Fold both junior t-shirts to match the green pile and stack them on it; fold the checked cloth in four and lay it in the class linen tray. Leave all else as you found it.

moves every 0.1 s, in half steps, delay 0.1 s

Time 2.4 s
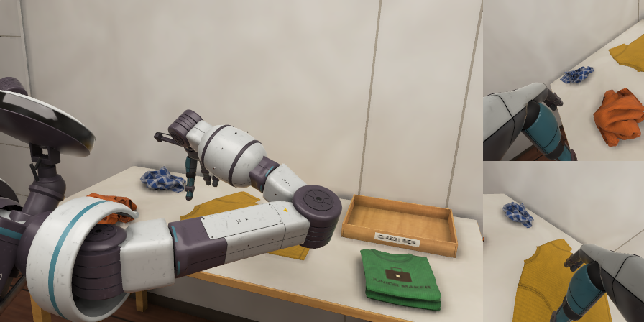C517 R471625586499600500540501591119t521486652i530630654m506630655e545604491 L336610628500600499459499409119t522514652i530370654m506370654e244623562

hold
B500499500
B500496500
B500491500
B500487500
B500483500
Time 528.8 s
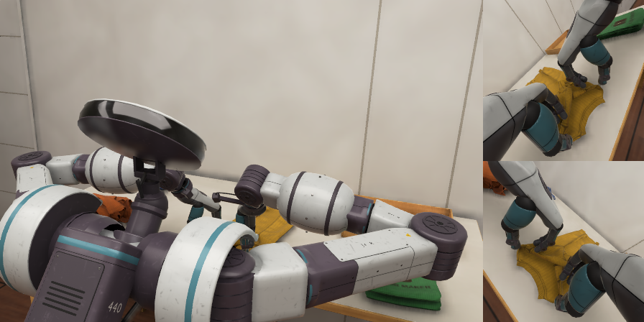C517 R507655547500600493505507600034t521531653i530585655m506585654e607610468 L475655561495600496423493437034t521469653i530415655m506414654e345610574

hold
hold
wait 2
R500510500502502499500t500497500i500503500m500503500 L499512498t500503500i500497500m500497500
R499522498 L497522499502500499500
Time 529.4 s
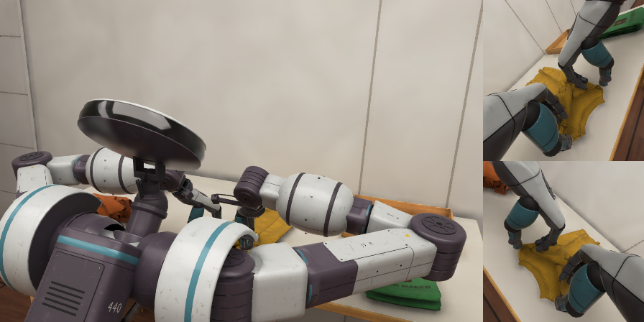C517 R507655547500600493505507600034t521531653i530585655m506585654e607610468 L476656561495600496423493437034t521469653i530415655m506414654e346610574

R499528498502500499500 L497526499
R499526498 L497524499501500497500e490508496
R499526498504500500500 L497526499501500497500e491508495
R499524498 L497524499503500497500
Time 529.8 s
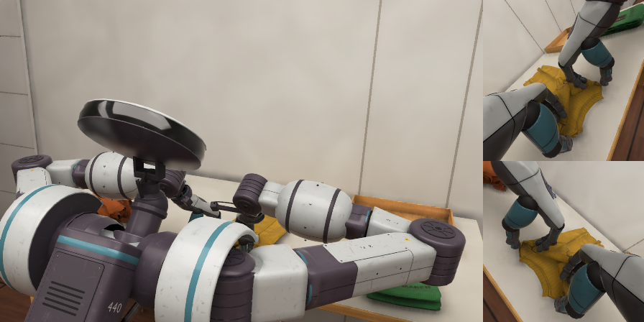C517 R507661546500600494506506600039t521528653i530588655m506588654e607613468 L475661560496600496422495437039t521472653i530412655m506412654e344613573

R499514498 L499514498
hold
hold
hold
R500502500 L500502500
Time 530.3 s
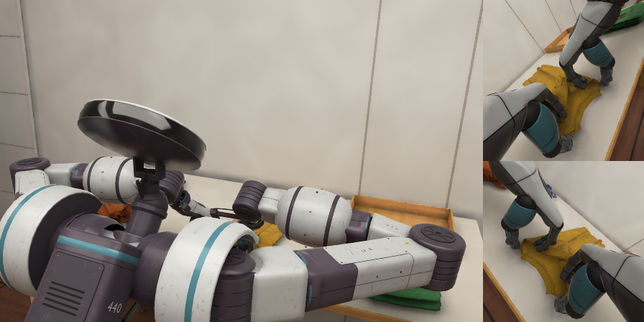C517 R507664546500600496506504600039t521528653i530588655m506588654e608616467 L475664560497600498422497437040t521472653i530412655m506412654e343614573

R500504500 L498504501
R500506500 L498506501
R500506500 L500506500
Lm500500501
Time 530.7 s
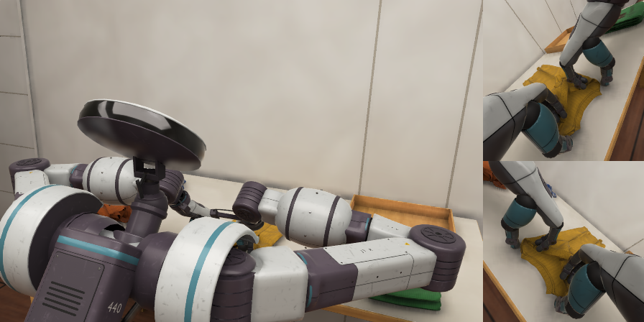C517 R506664546500600496506504600039t521528653i530588655m506588654e608616467 L475664560498600498422497437039t521472653i530412655m506412654e343615573

R500506500
Rm500500501
Ri500501500
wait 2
R501504502t500503500i500496500m500497500 L501506502t500497500i500503500m500503500
R501504504t500505500i500495500m500495500 L501506504t500495500i500505500m500505500
R503506507i500495500 L502504506
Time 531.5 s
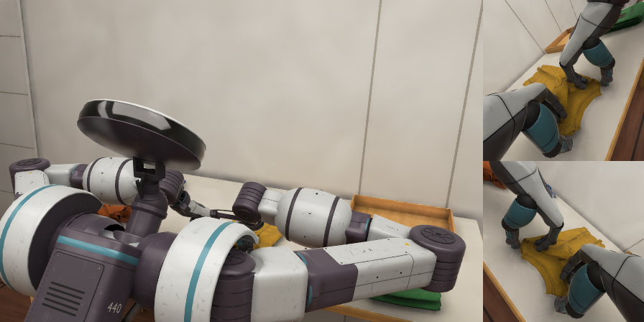C517 R507664546500600497506503600036t521529653i530586655m506587654e608616467 L475664561498600499422497437037t521471653i530413654m506414654e343615573

R503504507t500504500i500495500m500496500 L505504507t500496500i500505500m500504500
R503504507t500504500i500495500m500496500 L505506507t500497500i500505500m500504500
R503506507i500495500m500496501 L505506507t500497500i500504500m500504500
R503506507t500504500i500495500m500497501 L503504507t500496500i500504500m500503501
